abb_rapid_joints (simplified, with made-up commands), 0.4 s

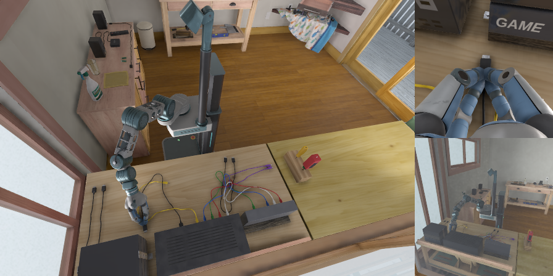R joints -47 -5 54 84 -33 4 102, 379 691 23, -12 74 -66, 77 -35 -53, 3, tips 0 -10 161, 9 0 160, 0 13 159, -9 0 160. Torso joints 557. Base. Camera 180 956 1083, -20 -54 -82, -96 26 7
MoveAbsJ [-47.3,-5.1,53.6,84.0,-33.1,4.0,102.5], v10, fine, tool0;
g_MoveTo 3.3;
Set_thumb [0.0,-9.6,161.2];
Set_index [9.4,0.0,160.5];
Set_middle [0.0,12.7,159.4];
Set_ring [-9.4,0.0,159.6];
Set_torso [557.1];
Set_base [0.0,0.0,0.0];

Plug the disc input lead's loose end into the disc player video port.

MoveAbsJ [-47.1,-5.0,53.6,84.3,-33.0,4.3,102.3], v20, fine, tool0;
g_MoveTo 0.0;
Set_thumb [0.0,1.4,154.2];
Set_index [-3.6,0.0,152.0];
Set_middle [0.0,0.2,152.3];
Set_ring [1.6,0.0,152.1];
